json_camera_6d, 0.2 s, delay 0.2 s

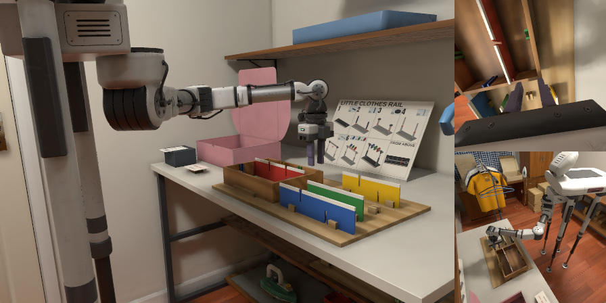R 281 30 1119, 5 98 20, 85 -14 51, 30. Base. Camera 374, -5 -98 -20
{"arm": {"position": [0.281, 0.030, 1.119], "rotation": [-0.525, -0.144, 0.839, 0.850, -0.144, 0.507], "gripper": 0.030}, "base": [0.000, 0.000, 0.000]}

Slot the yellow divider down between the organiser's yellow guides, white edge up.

{"arm": {"position": [0.371, 0.045, 1.047], "rotation": [-0.524, -0.143, 0.840, 0.850, -0.146, 0.506], "gripper": 0.030}, "base": [0.000, 0.000, 0.000]}
